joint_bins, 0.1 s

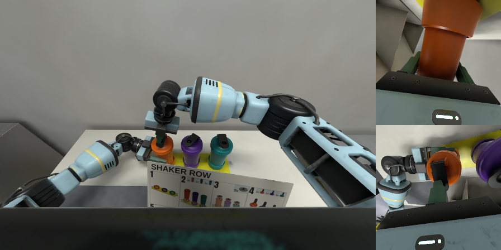R joints 93 4 -86 86 -93 78 82, 412 114 220, -1 28 -96, 0 -96 -28, 0. L joints 46 36 -55 74 -45 70 80, 427 101 96, -17 -97 -18, 98 -18 1, 78. Torso joints 513. Base. Camera 99 0 617, 71 0 -71, 0 -100 0

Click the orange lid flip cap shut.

128 128 128 128 128 128 128 0 128 128 128 128 128 128 128 127 128 128 128 128
